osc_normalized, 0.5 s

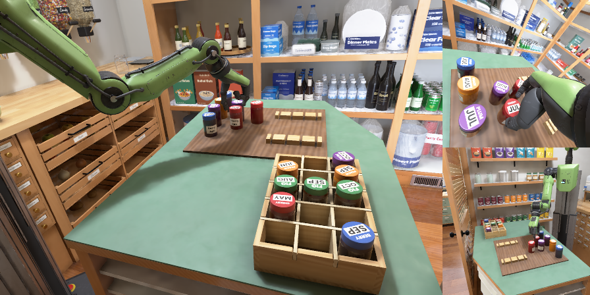R 654 -96 994, 1 14 -99, 100 -5 0, 34, tips 15 13 124, 15 80 125, 7 43 74, -10 40 66. Base. Camera 204 -860 1293, 40 79 -46, 87 -48 -8

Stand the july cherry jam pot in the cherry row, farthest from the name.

[-0.002, 0.002, -0.102, 0.000, 0.000, 0.000, 0.28, 0.000, 0.000, 0.000, 0.000, 0.000, 0.000, 0.000, 0.000, 0.000, 0.000, 0.000, 0.000, 0.000, 0.000, 0.000]
